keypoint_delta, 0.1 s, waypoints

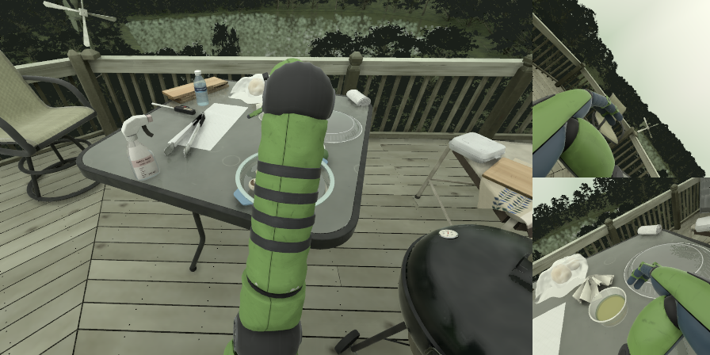R 1 414 903, -52 65 55, 77 8 63, 118, tips 15 -50 124, 23 135 126, 6 135 126. L -516 198 25, 12 2 99, 99 12 -12, 118, tips 15 27 141, 23 -110 144, 6 -110 144. Camera 1516, 0 63 77, 100 0 0

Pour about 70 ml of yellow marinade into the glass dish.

R502504525510510512522505497t500500500i500499500m500500501 L500500500500500500500500500
